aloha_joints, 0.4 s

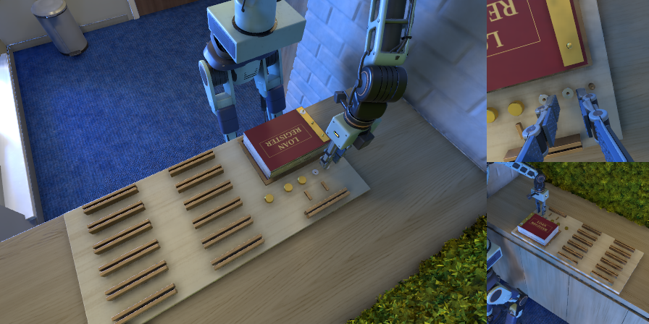R joints -23 44 -37 101 35 47 149, 534 -39 71, 0 0 -100, 1 100 0, 29. Torso joints 389. Base. Camera 716 -445 687, -41 26 -87, 49 87 3
[-0.401, 0.762, -0.650, 1.759, 0.605, 0.828, 2.609, 0.21, 0.389, 0.000, 0.000, 0.000]

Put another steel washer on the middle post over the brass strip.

[-0.402, 0.761, -0.647, 1.768, 0.609, 0.817, 2.605, 0.21, 0.389, 0.000, 0.000, 0.000]
